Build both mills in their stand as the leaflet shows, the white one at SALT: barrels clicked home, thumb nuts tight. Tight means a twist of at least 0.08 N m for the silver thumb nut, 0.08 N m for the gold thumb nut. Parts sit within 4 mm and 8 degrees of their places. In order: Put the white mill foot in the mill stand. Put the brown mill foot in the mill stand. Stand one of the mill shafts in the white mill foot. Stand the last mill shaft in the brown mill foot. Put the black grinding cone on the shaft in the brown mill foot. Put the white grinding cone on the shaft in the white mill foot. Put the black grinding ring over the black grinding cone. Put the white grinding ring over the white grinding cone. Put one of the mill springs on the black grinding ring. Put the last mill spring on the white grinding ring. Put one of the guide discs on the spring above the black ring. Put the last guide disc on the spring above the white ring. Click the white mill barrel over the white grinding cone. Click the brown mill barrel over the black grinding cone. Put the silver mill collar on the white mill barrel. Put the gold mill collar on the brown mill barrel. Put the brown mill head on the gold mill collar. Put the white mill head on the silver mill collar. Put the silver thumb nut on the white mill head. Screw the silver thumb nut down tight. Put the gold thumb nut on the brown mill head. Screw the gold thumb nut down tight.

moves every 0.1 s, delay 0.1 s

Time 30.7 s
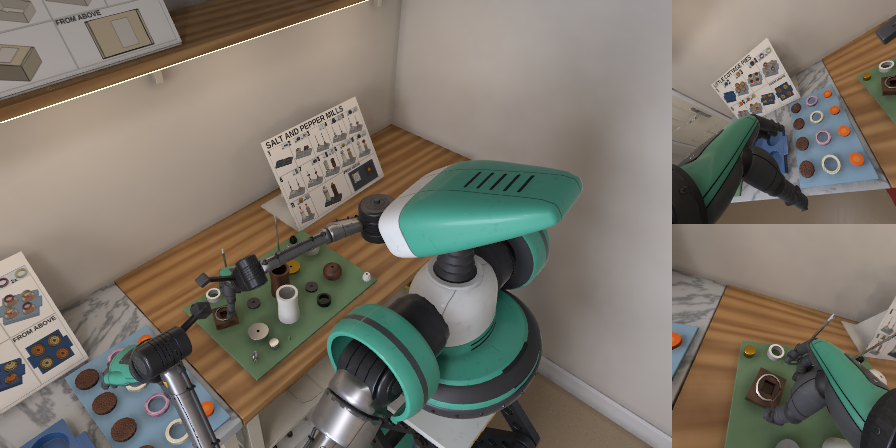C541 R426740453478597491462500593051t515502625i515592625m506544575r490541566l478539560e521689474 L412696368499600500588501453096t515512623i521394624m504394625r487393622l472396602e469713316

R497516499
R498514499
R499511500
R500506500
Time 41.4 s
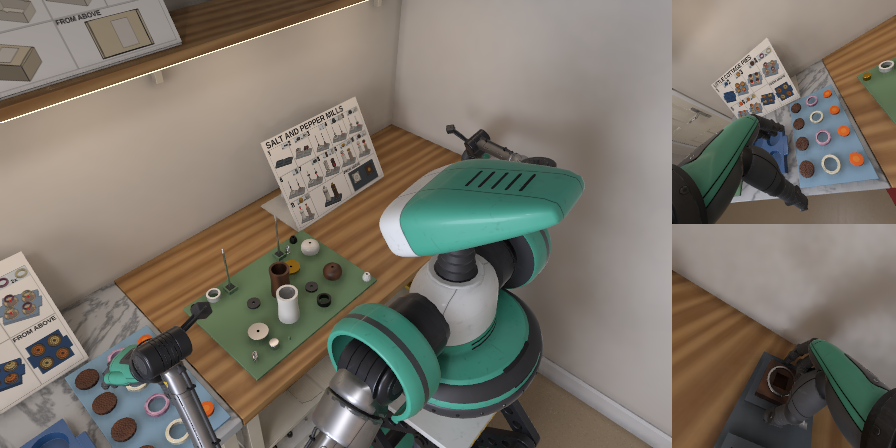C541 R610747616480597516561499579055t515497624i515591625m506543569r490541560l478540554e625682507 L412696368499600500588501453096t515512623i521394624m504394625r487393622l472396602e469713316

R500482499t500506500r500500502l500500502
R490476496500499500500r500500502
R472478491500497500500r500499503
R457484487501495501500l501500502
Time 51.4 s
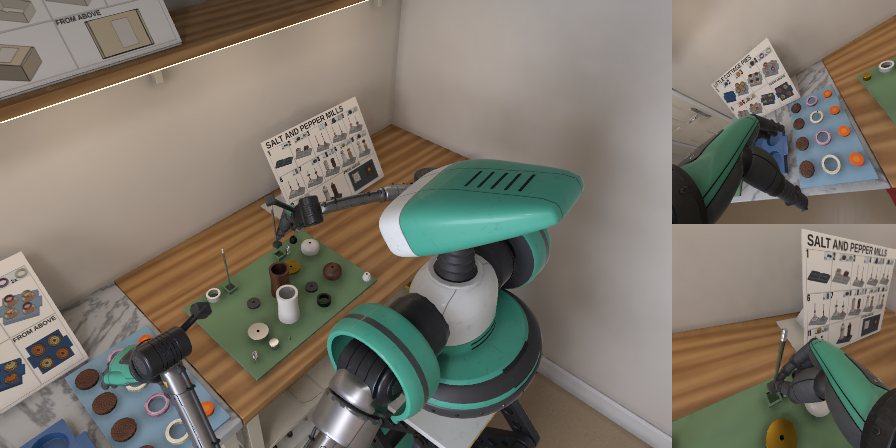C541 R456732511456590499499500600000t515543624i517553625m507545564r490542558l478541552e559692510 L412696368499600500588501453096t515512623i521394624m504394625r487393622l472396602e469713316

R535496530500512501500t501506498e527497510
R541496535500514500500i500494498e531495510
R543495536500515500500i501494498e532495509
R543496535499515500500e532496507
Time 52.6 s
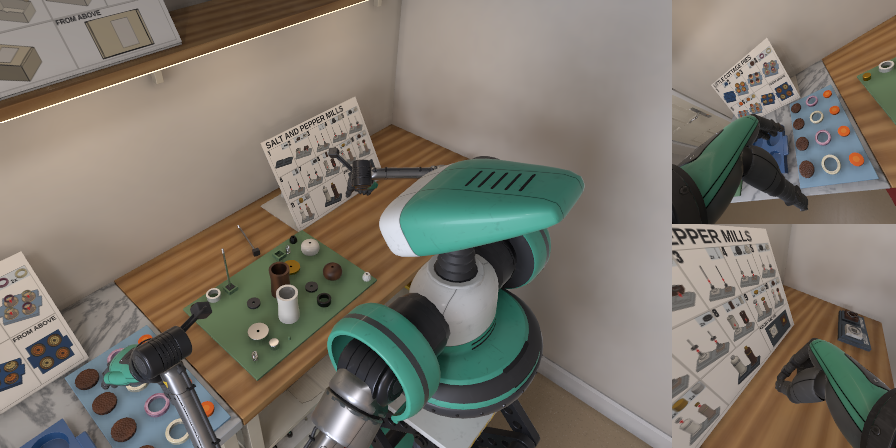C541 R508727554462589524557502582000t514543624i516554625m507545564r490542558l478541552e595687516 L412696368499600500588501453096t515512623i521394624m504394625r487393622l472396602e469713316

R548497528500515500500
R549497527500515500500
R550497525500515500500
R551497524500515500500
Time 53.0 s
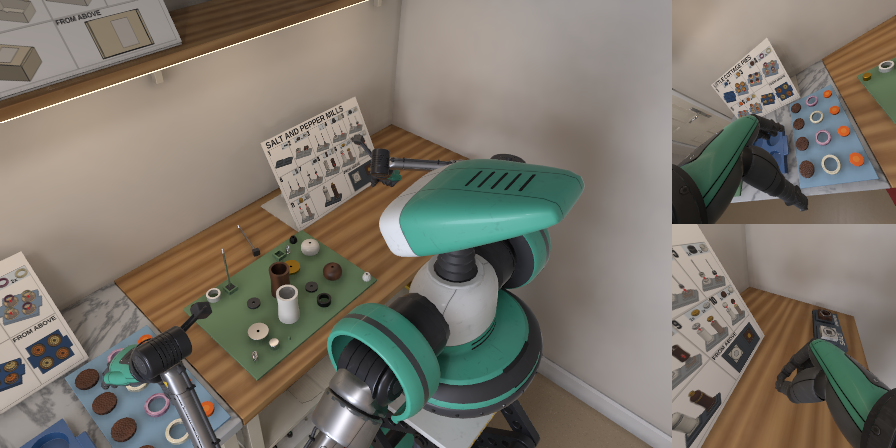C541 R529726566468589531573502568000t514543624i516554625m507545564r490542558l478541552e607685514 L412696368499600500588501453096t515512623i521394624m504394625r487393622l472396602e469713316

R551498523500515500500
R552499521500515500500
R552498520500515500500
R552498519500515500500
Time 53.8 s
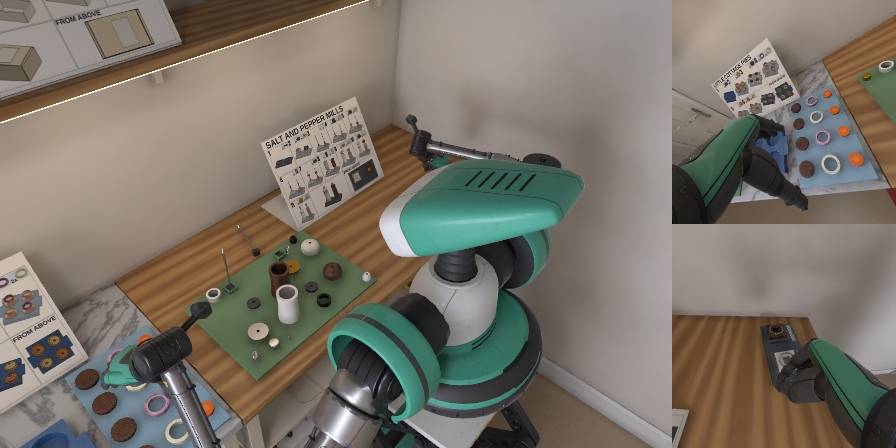C541 R573725584483589542595504531000t514543624i516554625m507545564r490542558l478541552e625680507 L412696368499600500588501453096t515512623i521394624m504394625r487393622l472396602e469713316

R551504517500514500500
R539510514500511500500
R521517507500506499500
R506517502
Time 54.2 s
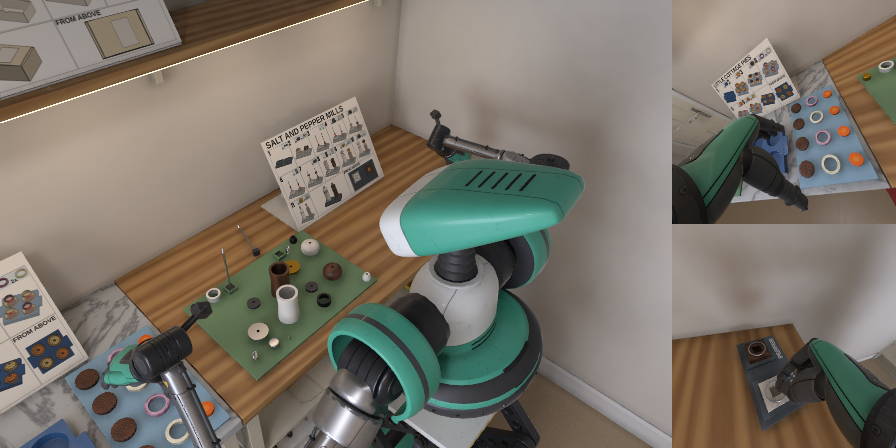C541 R592728590490589544599504513000t514543624i516554625m507545564r490542558l478541552e629678504 L413696368499600500588501453096t515512623i521394624m504394625r487393622l472396602e469713316

R500509500
hold
hold
hold
R500500500
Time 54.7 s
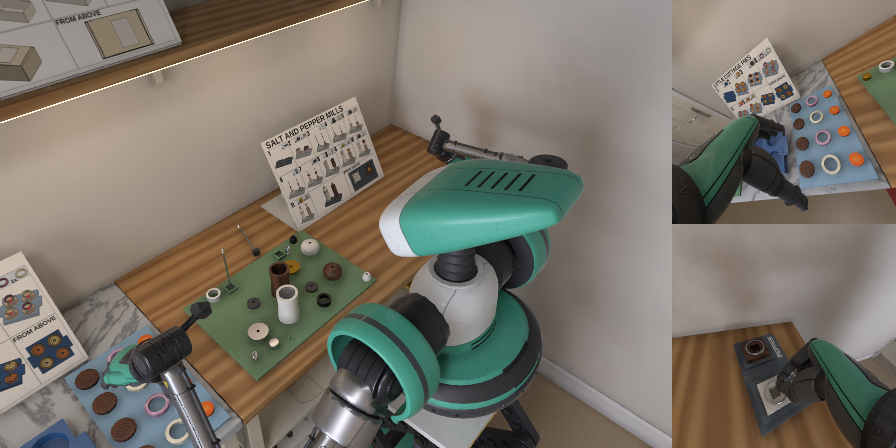C541 R593731590492589544599503513000t514543624i516554625m507545564r490542558l478541552e629679505 L412696368499600500588501453096t515512623i521394624m504394625r487393622l472396602e469713316

hold
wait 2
R499488500t501504499i501496499m500500501
R496477499499498500500t501494500i500505500m500499504r500500502l500500502
R487478496498492500500t501482500i499515500r500499506l501498506
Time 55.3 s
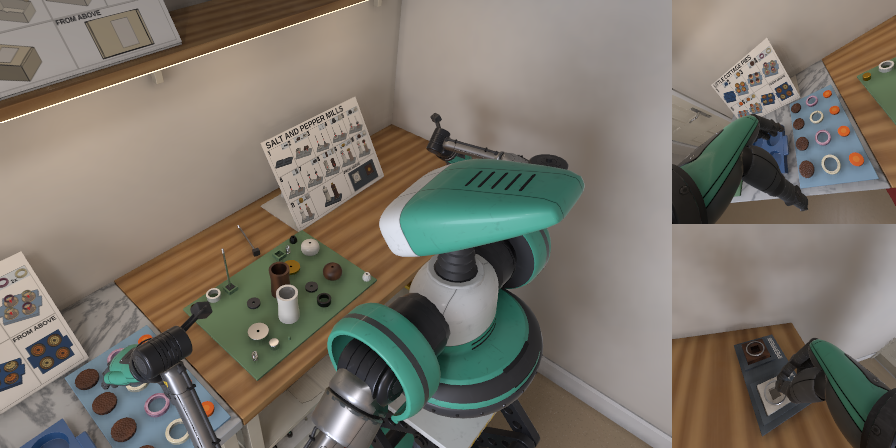C541 R592728590491589544599503513000t514543624i517554625m507544565r490542558l478541552e629679505 L412696368499600500588501453096t515512623i521394624m504394625r487393622l472396602e469713316

R477486493496485500500t500479500i498518500m500499507l500499504
R471492491495482499500
R471495491495482498500t500493500m500500505r500500502l500500502
R470497492496481498500r500500502l501499503
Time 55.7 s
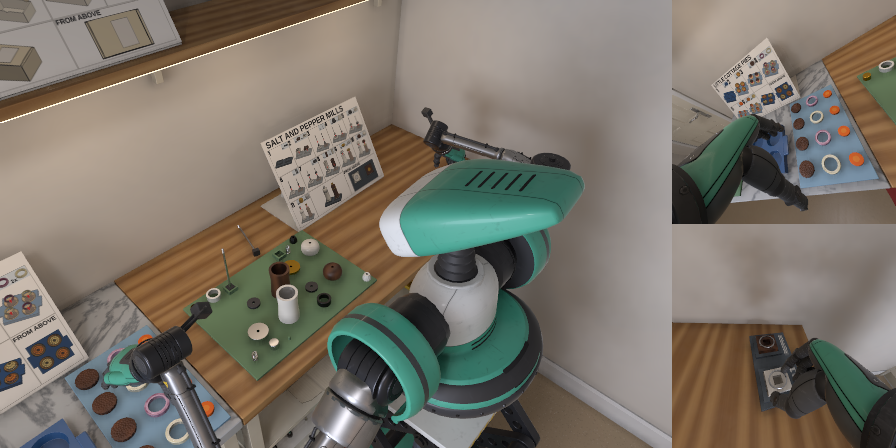C541 R582723587484592536594503533020t515522624i515572625m507543572r490541564l478540557e629678504 L412696368499600500588501453096t515512623i521394624m504394625r487393622l472396602e469713316

R470497492496481498500
R470497491496481498500r500499501
R470497491496481497500
R470497492496482497500
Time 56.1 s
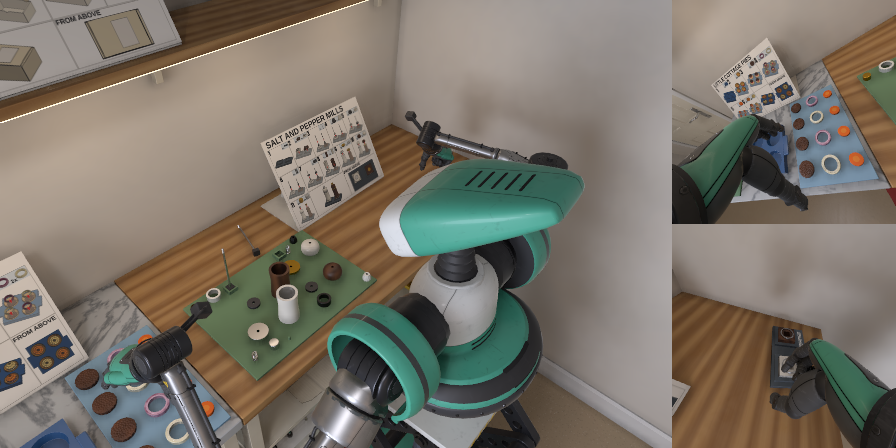C541 R569722583479594526582503558021t515521624i515573625m507543574r490540566l479539560e628678505 L412696368499600500588501453096t515512623i521394624m504394625r487393622l472396602e469713316

R470497492496482497500e493500505
R470497491496481497500e491497506
R470496492497481497500e491500505
R469497491497482496500e489503506
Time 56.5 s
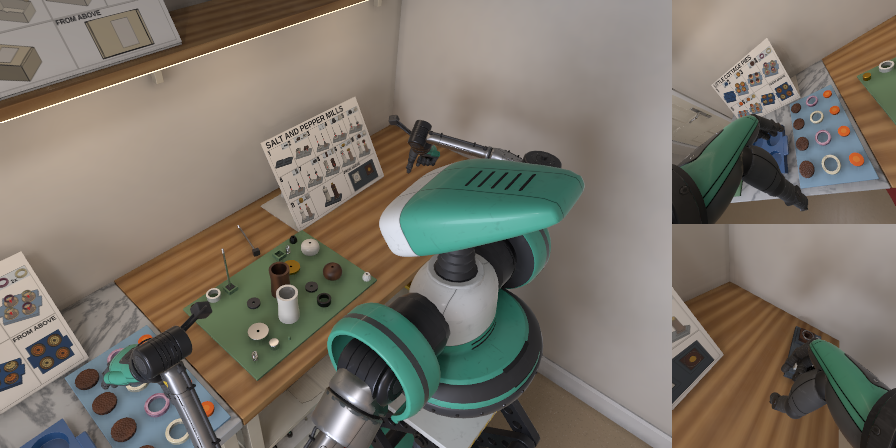C541 R557721579479597514563503577021t515521624i515573625m507543574r490540566l479539560e625678507 L412696368499600500588501453096t515512623i521394624m504394625r487393622l472396602e469713316

R470498491497482496500e487502507
R469497491498481496500
R469497491498481496500
R469496491498482496500
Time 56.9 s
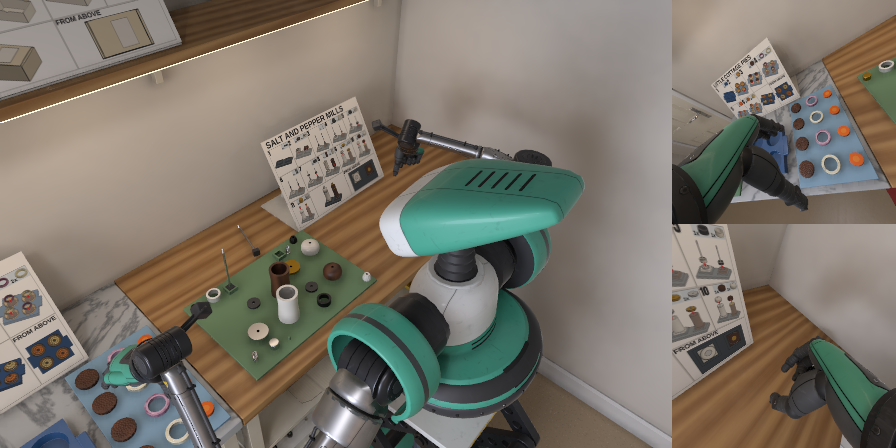C541 R544720575482598505540502592021t515521624i515573625m507543574r490540566l479539560e620679510 L412696368499600500588501453096t515512623i521394624m504394625r487393622l472396602e469713316

R470496491499482496500
R469497491499481496500
R469498490499481495500
R470499489500482495500
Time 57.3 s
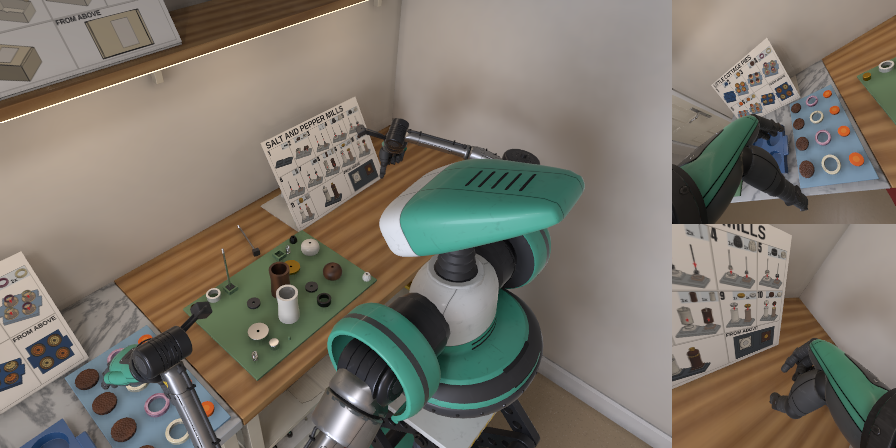C541 R531718571488599499514502599021t515521624i515573625m507543574r490540566l479539560e613680513 L412696368499600500588501453096t515512623i521394624m504394625r487393622l472396602e469713316

R470499489500482495500
R470500488500482496500
R470500488501481496500
R471501487501481496500
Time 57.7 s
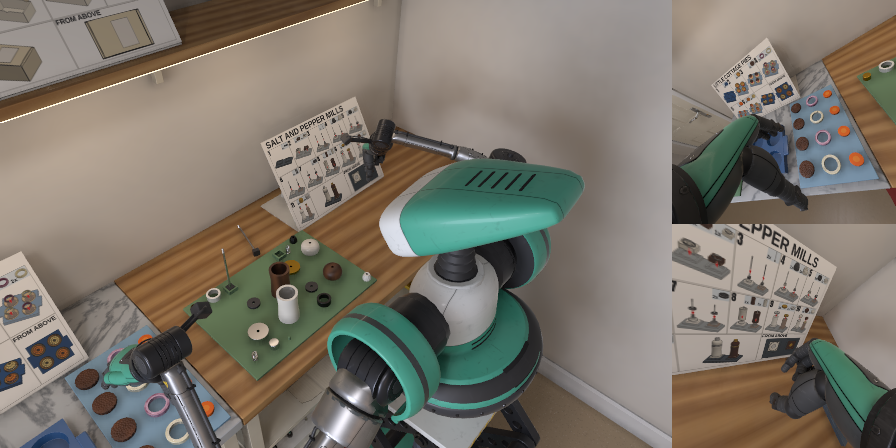C541 R520718566495600497491502600021t515521624i515573625m507543574r490540566l479539560e605681515 L412696368499600500588501453096t515512623i521394624m504394625r487393622l472396602e469713316

R471502486501482496500e485499503
R472503485502482496500
R472503485502482496500
R472504484502481496500
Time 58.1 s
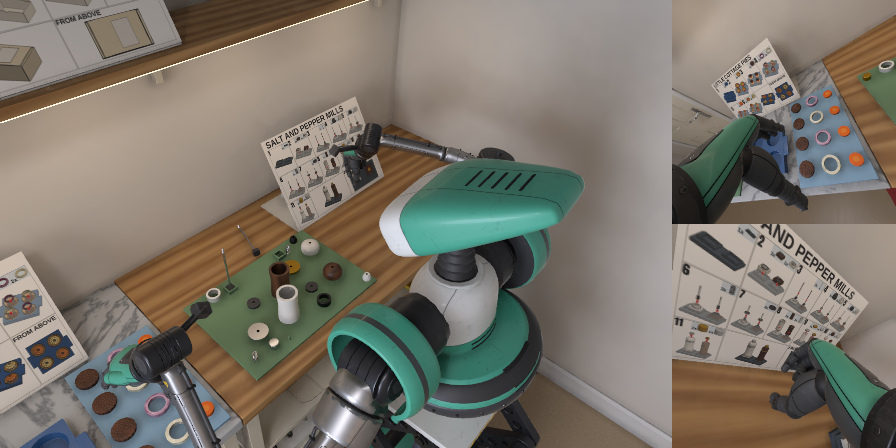C541 R507719560503600500461501592021t515521624i515573625m507543574r490540566l479539560e598682516 L412696368499600500588501453096t515512623i521394624m504394625r487393622l472396602e469713316

R472505484502481496500
R473506483503482496500
R474507482503482497500
R474508481503482497500
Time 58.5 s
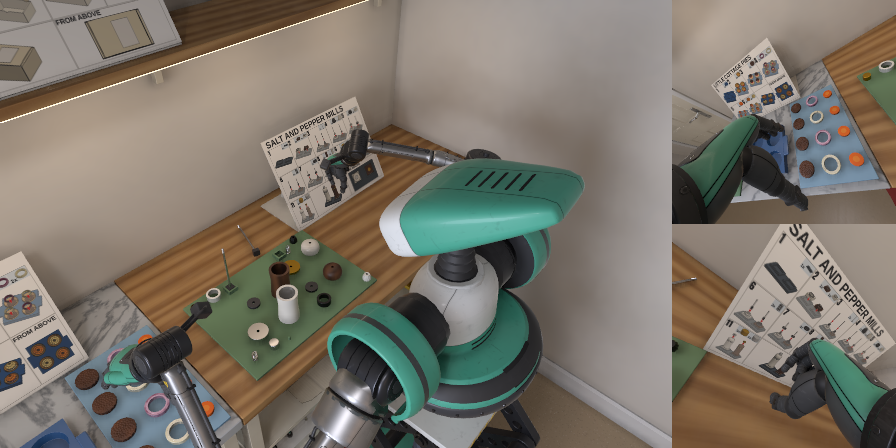C541 R495722553509599505438502579021t515521624i515573625m507543574r490540566l479539560e591683517 L412696368499600500588501453096t515512623i521394624m504394625r487393622l472396602e469713316

R474508481503482497500
R474509481504481497500e485500500
R475509480504481498500
R475509480504482498500
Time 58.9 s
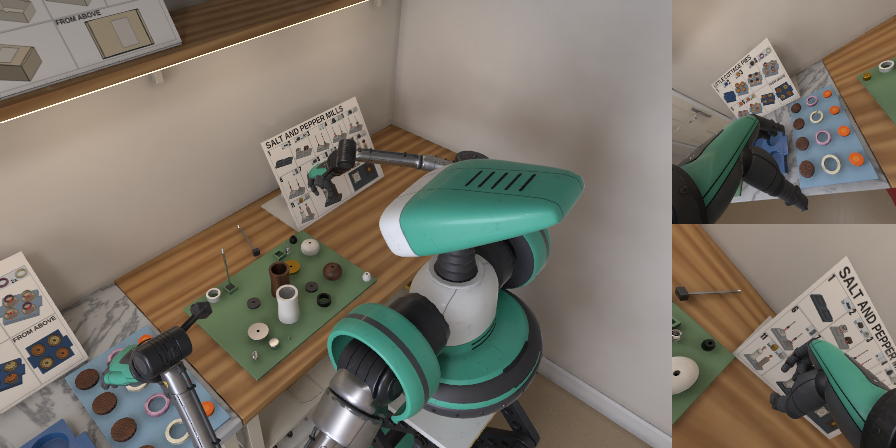C541 R484725545511598513419502559021t515521624i515573625m507543574r490540566l479539560e584684517 L412696368499600500588501453096t515512623i521394624m504394625r487393622l472396602e469713316

R475509479504482498500
R475510480505481498500
R475510480505481499500
R476510479504482499500
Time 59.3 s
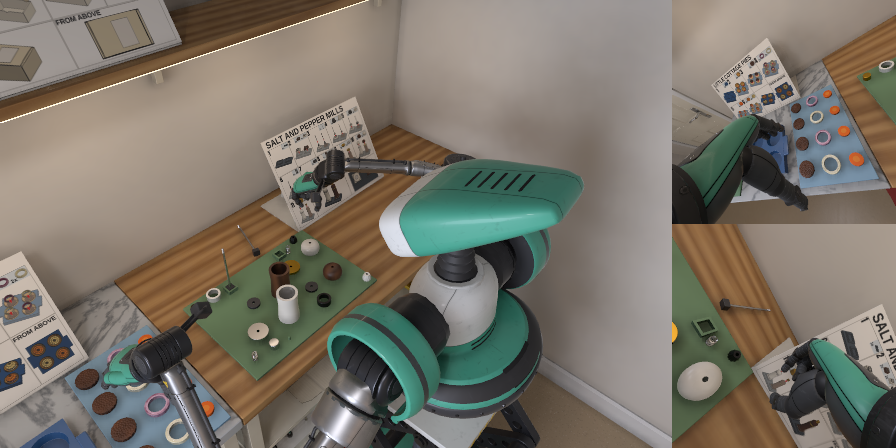C541 R474729537510597523406501535021t515521624i515573625m507543574r490540566l479539560e577686516 L412696368499600500588501453096t515512623i521394624m504394625r487393622l472396602e469713316

R476510479504482499500
R476510480505482500500
R476509480505481501500e485502496
R476509480505481501500e485500496
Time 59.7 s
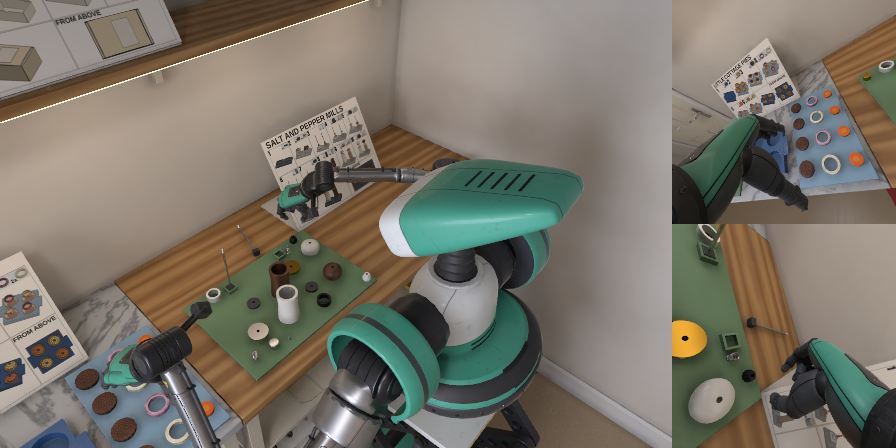C541 R464733530505595530401501513021t515521624i515573625m507543574r490540566l479539560e571688515 L412696368499600500588501453096t515512623i521394624m504394625r487393622l472396602e469713316

R476509480505482501500e484503495
R476511480504482501500
R476510480504481501500
R477509480504481501500
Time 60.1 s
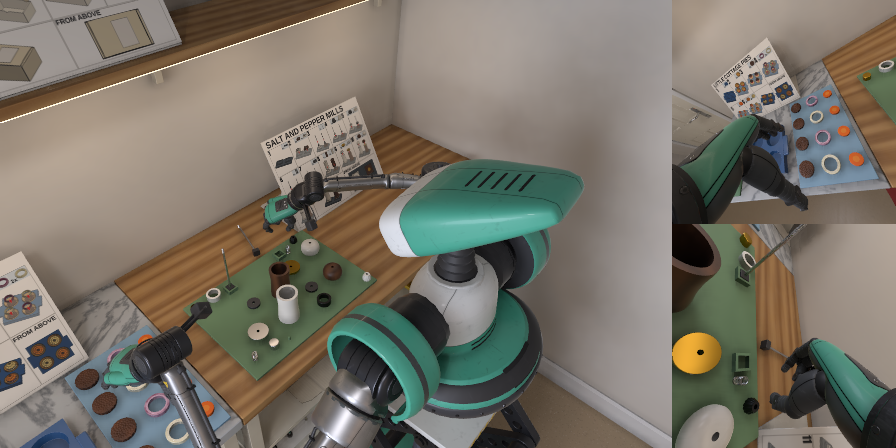C541 R452738520494593537402500482021t515521624i515573625m507543574r490540566l479539560e564689512 L412696368499600500588501453096t515512623i521394624m504394625r487393622l472396602e469713316

R477509480505482502500
R477510481505482503500
R478510482504483502500
R482507486503486502500
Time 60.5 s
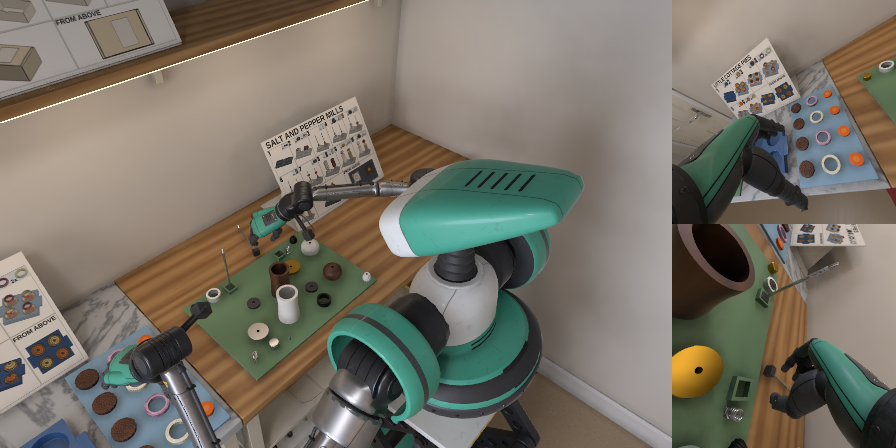C541 R443741513483590540408500460021t515521624i515573625m507543574r490540566l479539560e556692509 L412696368499600500588501453096t515512623i521394624m504394625r487393622l472396602e469713316

R488504490502490502500
R494502495
hold
hold
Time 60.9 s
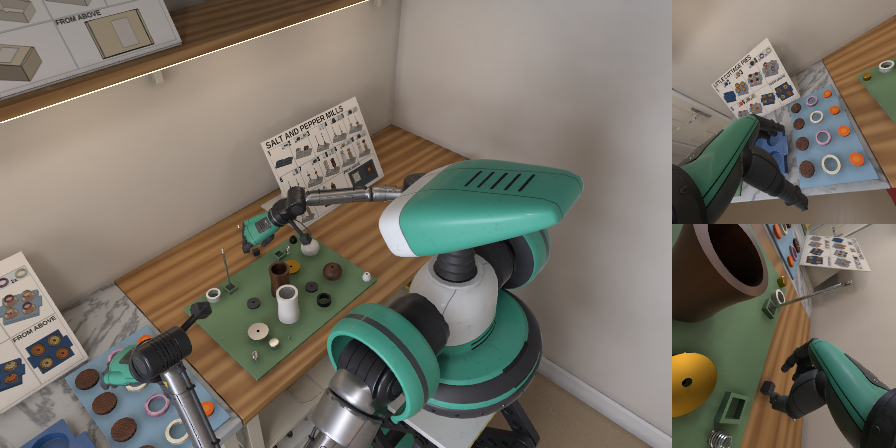C541 R437744509475588540415500447021t515521624i515573625m507543574r490540566l479539560e552694506 L412696368499600500588501453096t515512623i521394624m504394625r487393622l472396602e469713316

hold
hold
R499507504
R497514508500501500500
R496517508
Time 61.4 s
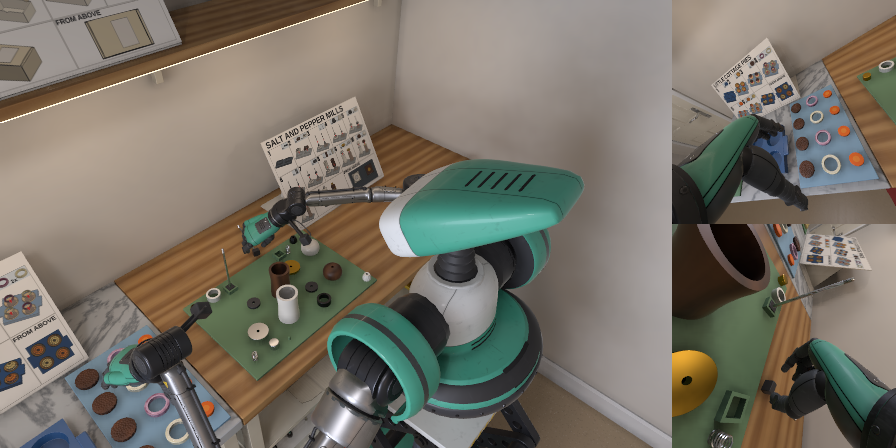C541 R437746510475588540415500447021t515521624i515573625m507543574r490540566l479539560e552694506 L412696368499600500588501453096t515512623i521394624m504394625r487393622l472396602e469713316

R496515507500501500500
R498513506
R498509504
R499504503
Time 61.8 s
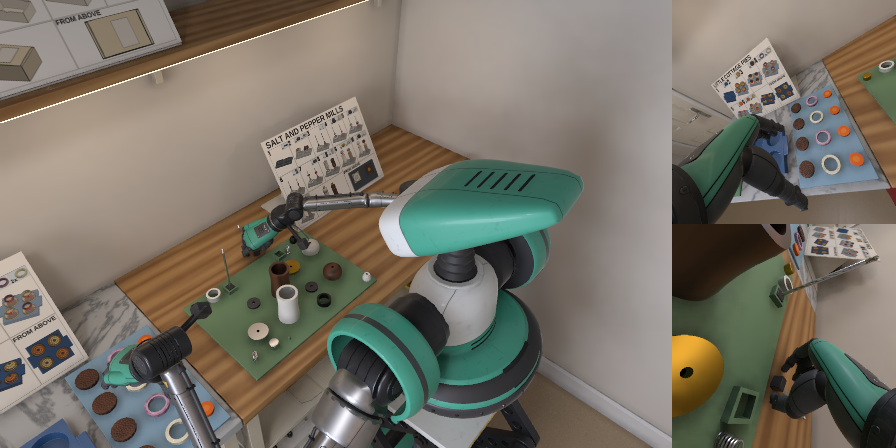C541 R435752513476588540415500448021t515521624i515573625m507543574r490540566l479539560e549697503 L412696368499600500588501453096t515512623i521394624m504394625r487393622l472396602e469713316

Re499497500
hold
hold
hold
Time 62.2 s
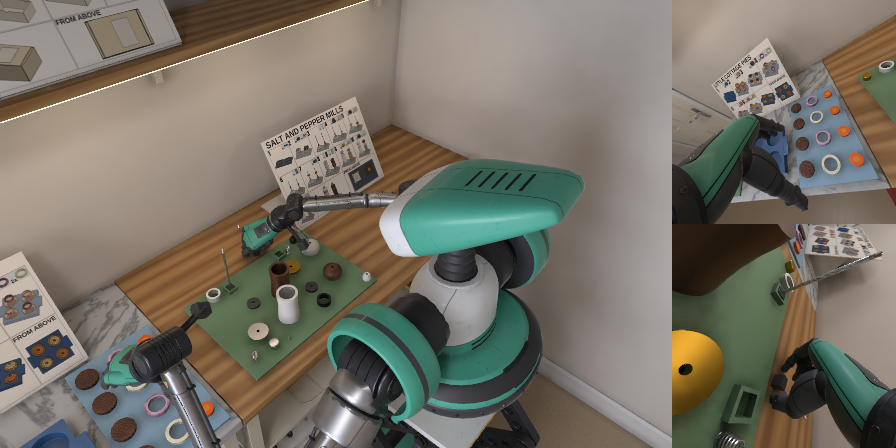C541 R435752513476588540415500448021t515522624i515573625m507543574r490540566l479539560e549697503 L412696368499600500588501453096t515512623i521394624m504394625r487393622l472396602e469713316

hold
Rt500505500i500496500
R499500501
Ri500496500
Rt500504500i500496500
Rt500504500i500496500
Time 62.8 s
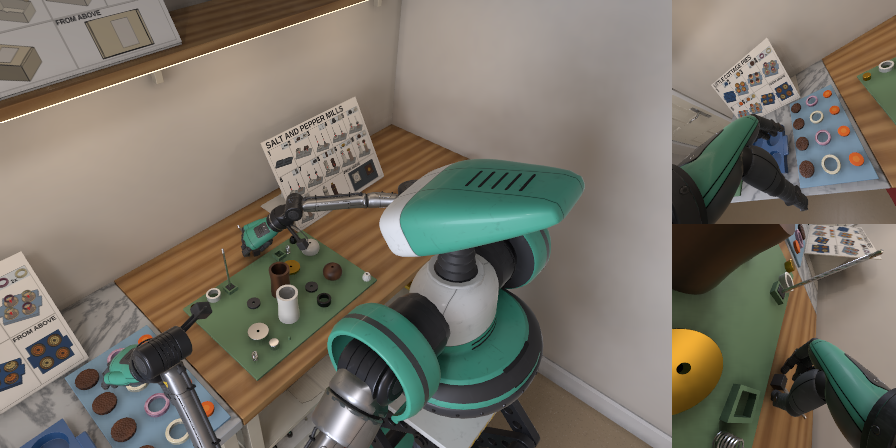C541 R435752514476588540414500448015t515526624i515569625m507543574r490540566l479539560e548697503 L412696368499600500588501453096t515512623i521394624m504394625r487393622l472396602e469713316

Rt500504500i500495500
R500498500t500504500i500495500
R500494500t500504500i500495500
R500487500t500504500i501495500
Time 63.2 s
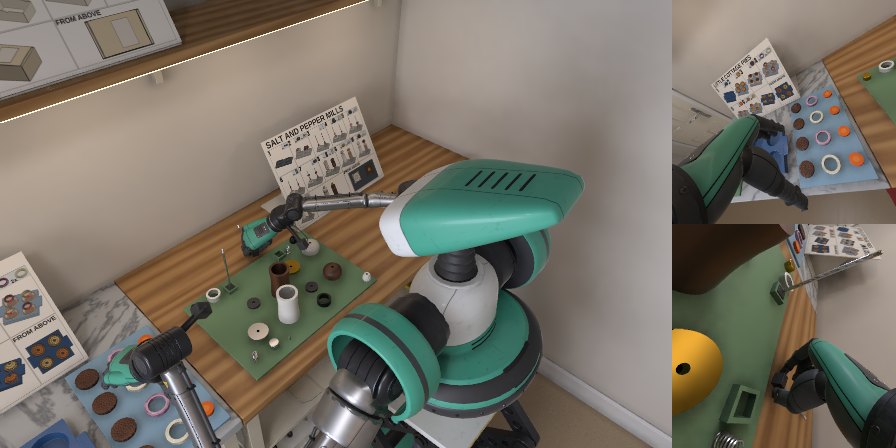C541 R435752513476588540415500448009t515530624i515565625m507543574r490540566l479539560e548697503 L412696368499600500588501453096t515512623i521394624m504394625r487393622l472396602e469713316

R500482500t501504499i501495499
R500479500t501514495i502486495m500500498r500501498l500501498
R500480500t503523491i504478491m500500497r500500497l501500497
R500486500t502525490i504477490m500500497r500500497l501500497
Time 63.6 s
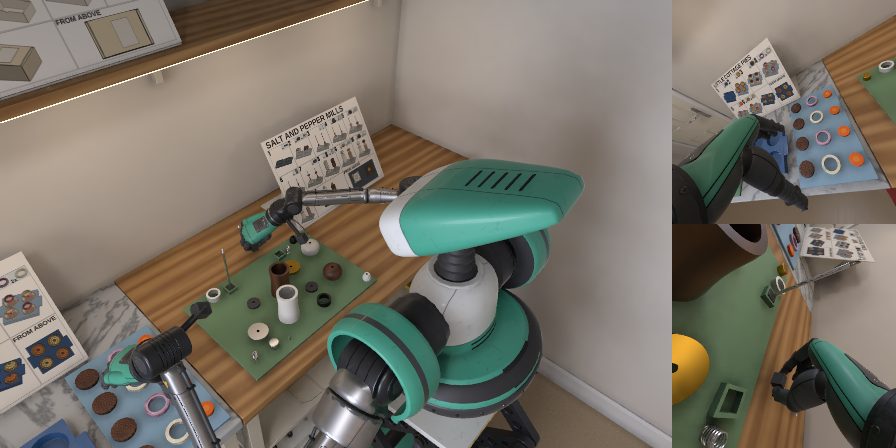C541 R435746513476588540415500448006t515531624i515562625m507543574r490540565l479539559e549694504 L412696368499600500588501453096t515512623i521394624m504394625r487393622l472396602e469713316

Rt502525490i504476490m500500497r500500497l501500497
Rm500500497r500500497
Rm500500497r500500497l500500498
R500498500t503524491m500500497r500500497l500500498
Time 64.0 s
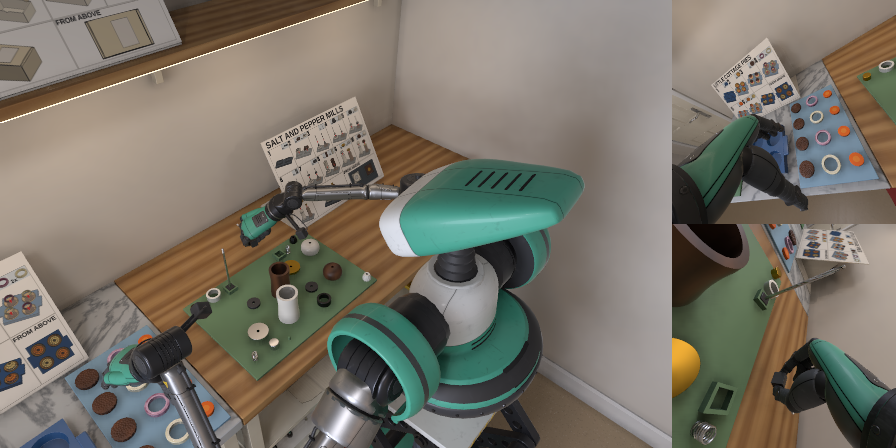C541 R435742514476588540415500448004t515533624i517562625m507544570r490540561l479539555e549693505 L412696368499600500588501453096t515512623i521394624m504394625r487393622l472396602e469713316

R501488500
R502476499t504524491m500500497r500501498l500501498
R509464494500503500500
R519460489500505500500m500500497r499501498e519479514
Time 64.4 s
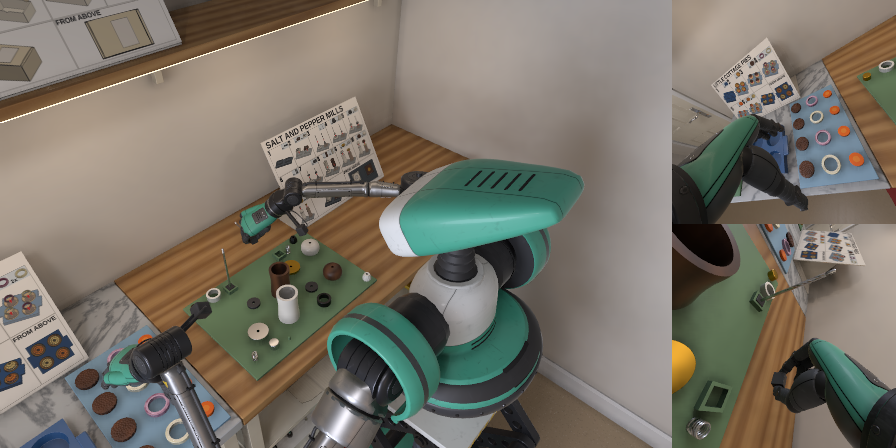C541 R435738513476588540415500448005t514533624i517561625m507544566r491540558l479540553e550691505 L412696368499600500588501453096t515512623i521394624m504394625r487393622l472396602e469713316

R532467481500508500500
R542479475500511500500t505524491m500501498r499501499l500501499
R546487472500512500500
R547488473500512500500
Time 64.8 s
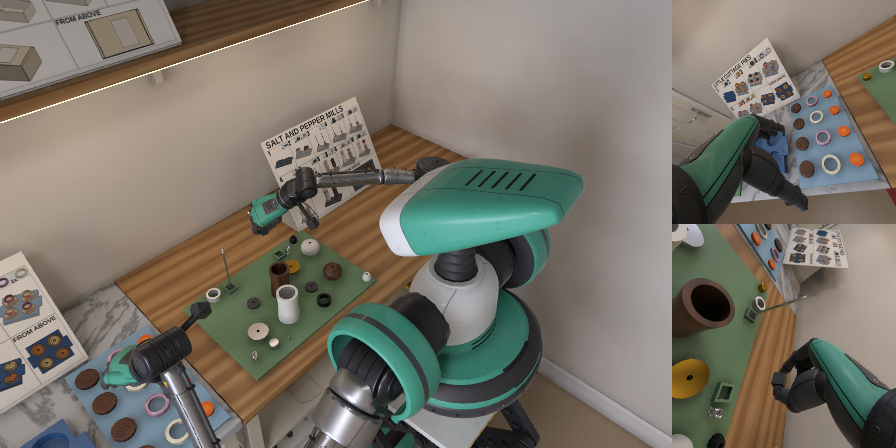C541 R447725506480588543409500458005t515533624i517561625m507544563r490541557l479541552e561684512 L412696368499600500588501453096t515512623i521394624m504394625r487393622l472396602e470713316

R548490476499513499500r500502499l500501499
R550491482499515499500e528494507
R552494492500516499500e533493507
R553497504500517499500
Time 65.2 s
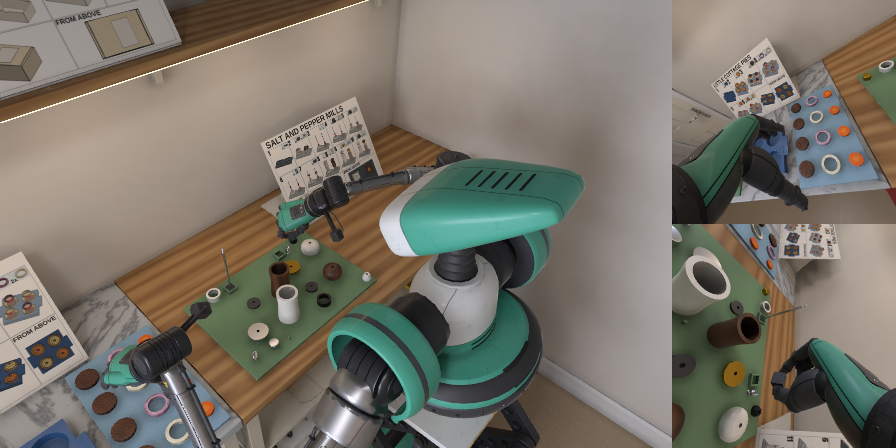C541 R468720496488588545403499475005t516533624i517561625m507545563r490543556l478542551e574683516 L412696368499600500588501453096t515512623i521394624m504394625r487393622l472396602e469713316

R550500517500518499500
R546503528500517499500
R541506537500516499500
R537508542499515499500
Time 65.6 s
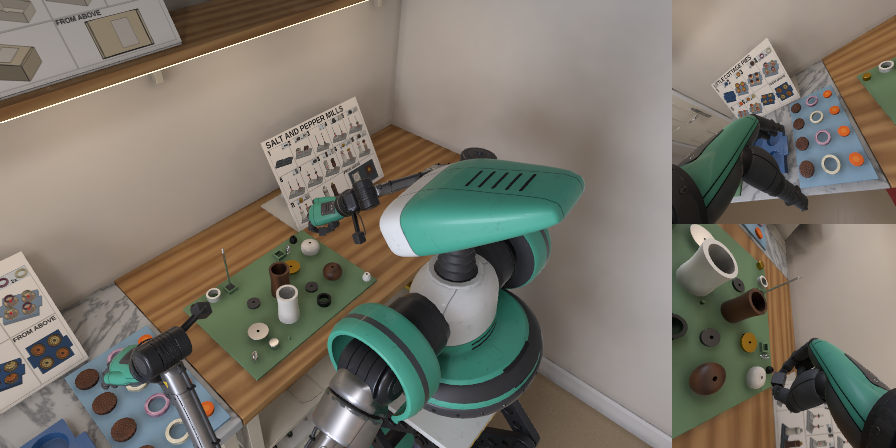C541 R489720502498588547400499499005t516533624i517561625m507545563r490543556l478542551e590682517 L412696368499600500588501453096t515512623i521394624m504394625r487393622l472396602e469713316

R534508544500515499500
R533507544500515499500e533494494
R533507544500515499500
R533507544500514499500
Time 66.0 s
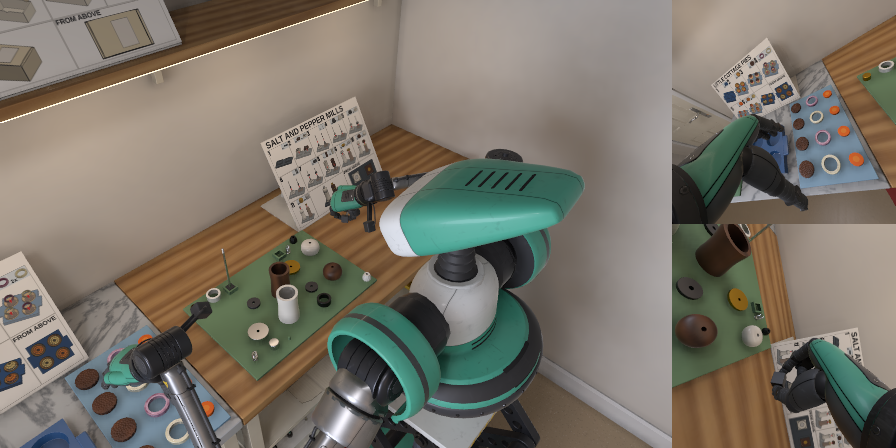C541 R504723520509588546402500521005t516533624i517561625m507545563r490543556l478542551e606681515 L412696368499600500588501453096t515512623i521394624m504394625r487393622l472396602e469713316

R534508543500514499500
R534507544501514500500
R533507544501514500500
R532509543500514500500
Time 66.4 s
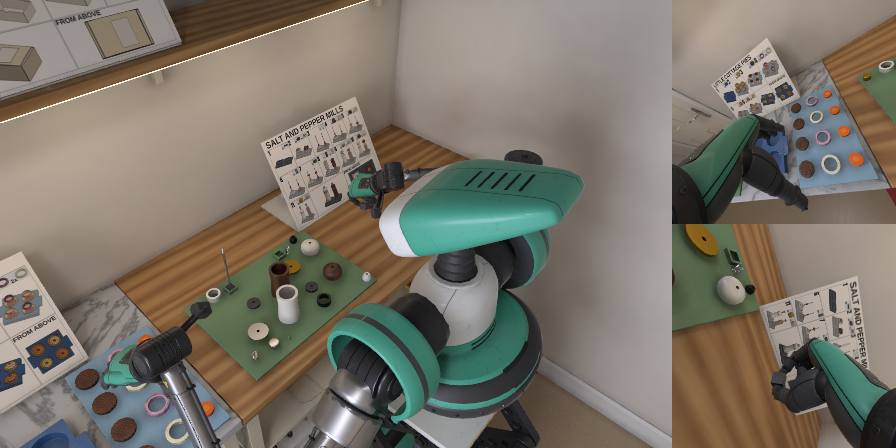C541 R518726539519588543409500540005t516533624i517561625m507545563r490543556l478542551e617680511 L412696368499600500588501453096t515512623i521394624m504394625r487393622l472396602e469713316

R530516539500513500500
R526524533501511500500
R516527520501507499500
R507523509
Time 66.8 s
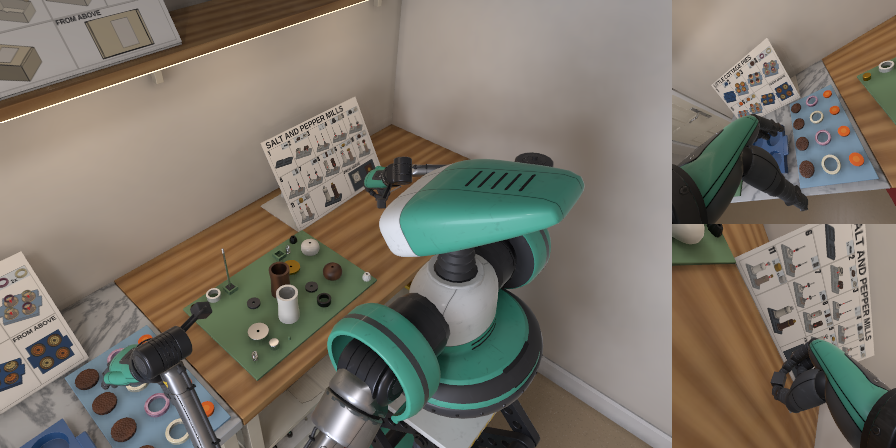C541 R531733555526589538418500557005t516533624i517561625m507545563r490543556l478542551e622680509 L412696368499600500588501453096t515512623i521394624m504394625r487393622l472396602e469713316

R501514502
hold
hold
hold
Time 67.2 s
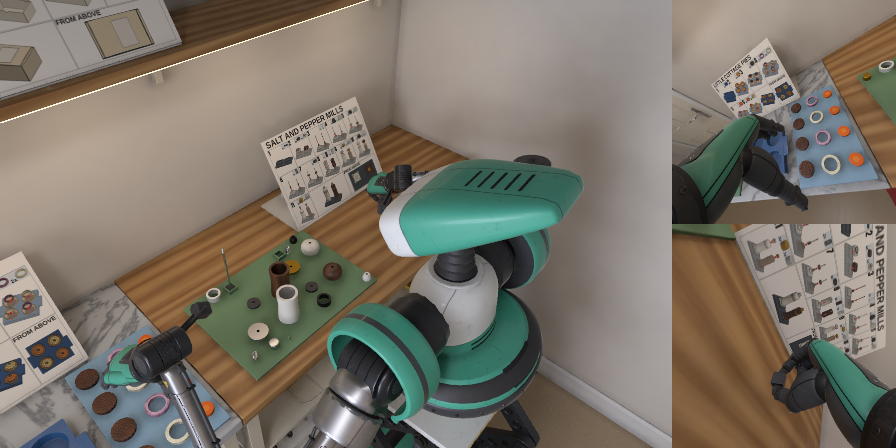C541 R533740558528588538419500559005t516533624i517561625m507545563r490543556l478542551e622682509 L412696368499600500588501453096t515512623i521394624m504394625r487393622l472396602e469713316

hold
R499507499
R499514499t505525490
R499517499
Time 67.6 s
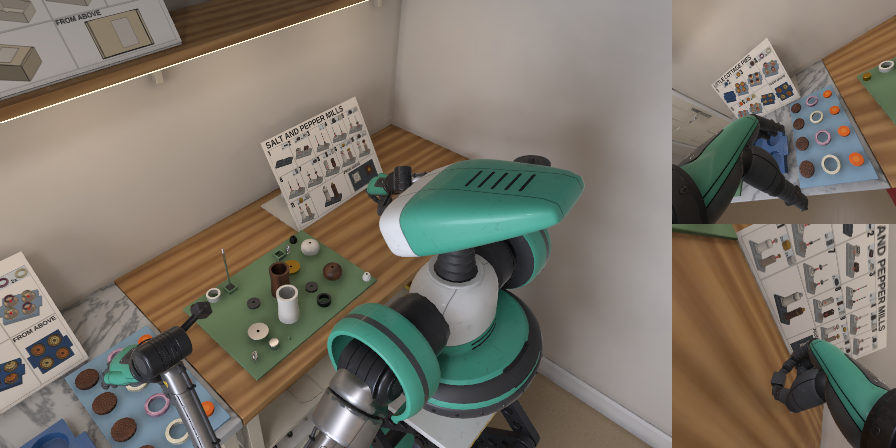C541 R533742557528588538419500559005t516533624i517561625m507545563r490543556l478542551e621682509 L412696368499600500588501453096t515512623i521394624m504394625r487393622l472396602e469713316

R500514500
R500512500
R500510500
R500509500
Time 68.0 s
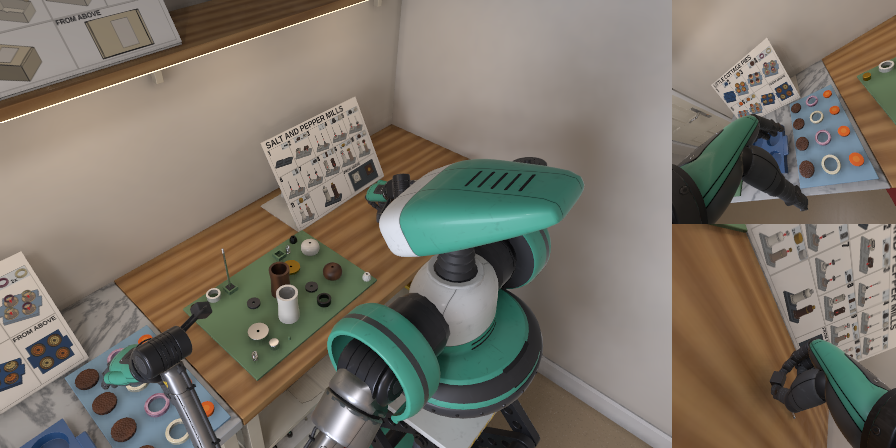C541 R532748557528588538419500559005t518533624i517561625m507545563r490543556l478542551e620684509 L412696368499600500588501453096t515512623i521394624m504394625r487393622l472396602e469713316

R501509500t502524490
R501509500
R500508500
R500505500500500501500
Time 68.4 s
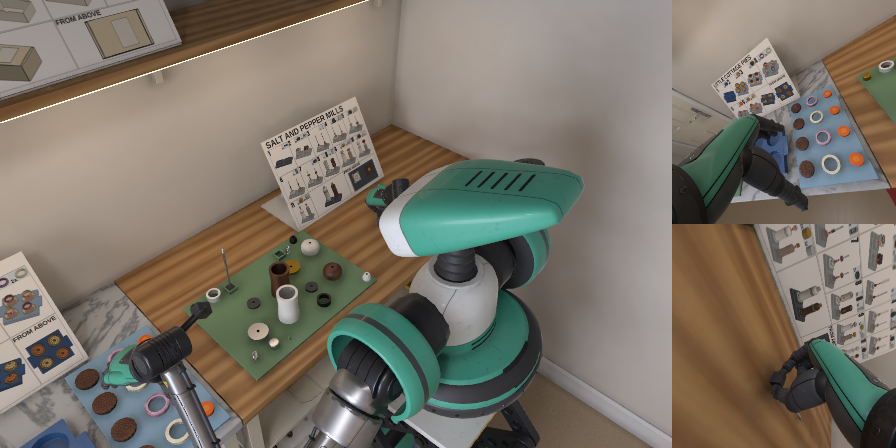C541 R533752557528588538419500559005t518533624i517562625m507545563r490543556l478542551e620685510 L412696368499600500588501453096t515512623i521394624m504394625r487393622l472396602e469713316

hold
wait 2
Rt501518494i502482493
R500500500499500500500t500506498i500494498
R499498501494501504500t500499500i500501500
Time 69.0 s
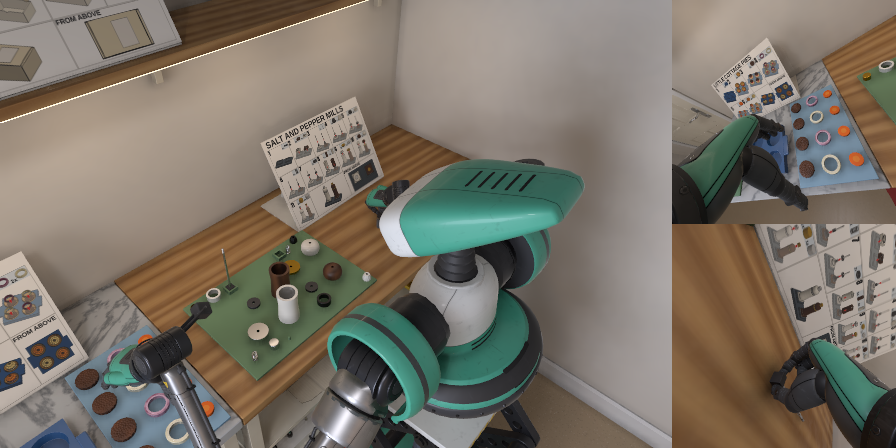C541 R533752557527588538419499559005t518533624i516562625m507545563r490543556l478542551e620685510 L412696368499600500588501453096t515512623i521394624m504394625r487393622l472396602e469713316

R498496503489501508500i501501500
R500494503486501510500t501499500i501501500
R502493503486501511500t500498500i500502500
R502493503486501511500t500494500i500505500m500500502r500499501l500499501
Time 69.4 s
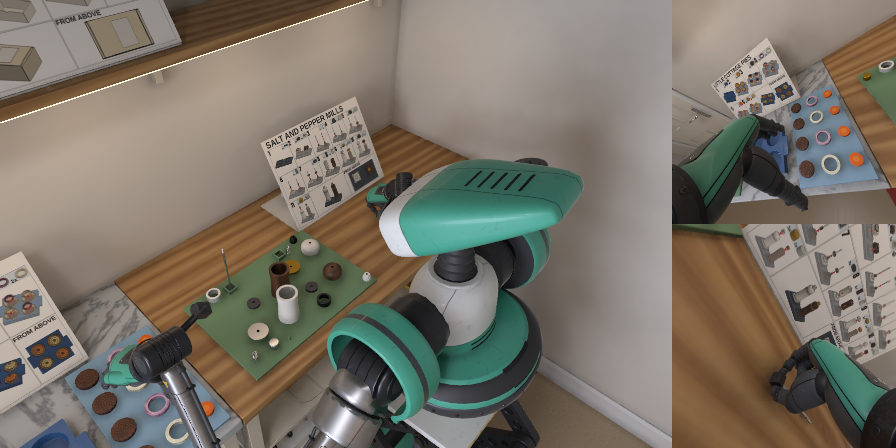C541 R532751558520595526420500560008t518531624i517564626m507545563r490543556l478542551e621684509 L412696368499600500588501453096t515512623i521394624m504394625r487393622l472396602e469713316

R502494503486502511500t498489500i499510500m500499506r500499502
R502496503486502511500i499508500r500498506l501498505
R502497503486501511500t498494500m499500506r500499504l501499504
R502499503486501511500m499500506r500497504l501499506
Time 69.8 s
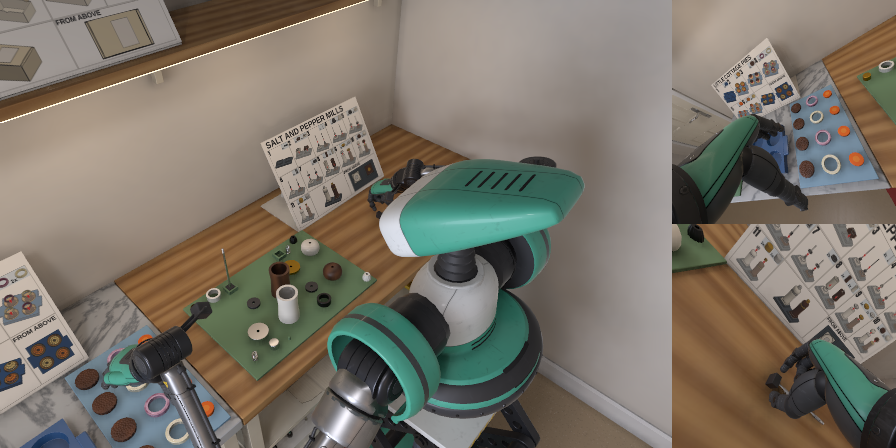C541 R532749558505600506421500561022t517521624i516573626m507544568r490542558l478541553e625682507 L412696368499600500588501453096t515512623i521394624m504394625r487393622l472396602e469713316

R502500502486501511500r500499505
R503500502486501511500m500500503l500499503
R503500502486502511500r500501503
R502501502486502511500l500500501
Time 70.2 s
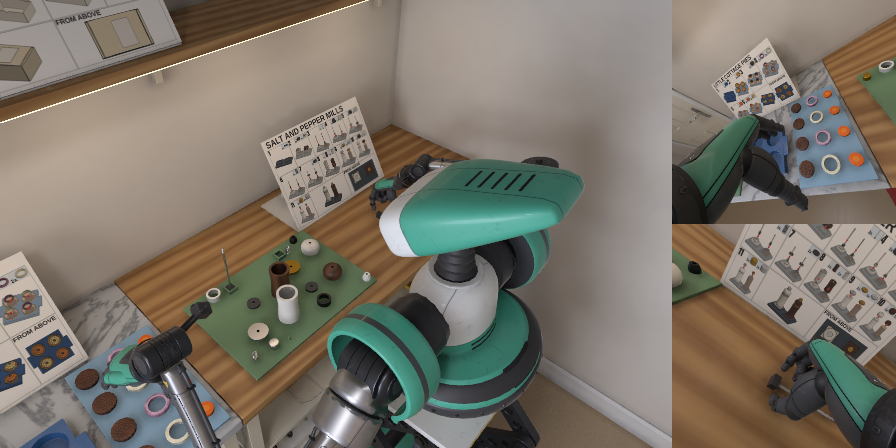C541 R532749558489598486422500562025t515519624i516574626m506543573r490540565l479539558e626682506 L412696368499600500588501453096t515512623i521394624m504394625r487393622l472396602e469713316

R502501502486501512500
R502502502486501512500
R502501502487502512500e497500502
R501501502487502511500
